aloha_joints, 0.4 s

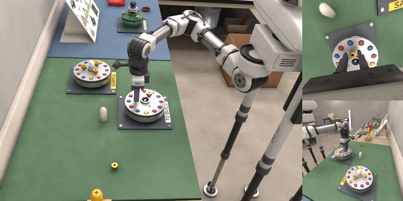R joints 62 100 -81 116 103 -94 57, 671 -23 955, 0 -1 -100, -4 -100 1, 29. Torso joints 599. Base. Camera 743 895 1729, -11 -75 -65, -99 7 8
[1.082, 1.751, -1.415, 2.017, 1.800, -1.638, 0.994, 0.26, 0.599, 0.000, 0.000, 0.000]

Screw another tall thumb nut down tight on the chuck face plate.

[1.071, 1.676, -1.369, 2.020, 1.753, -1.707, 0.107, 0.26, 0.598, 0.000, 0.000, 0.000]
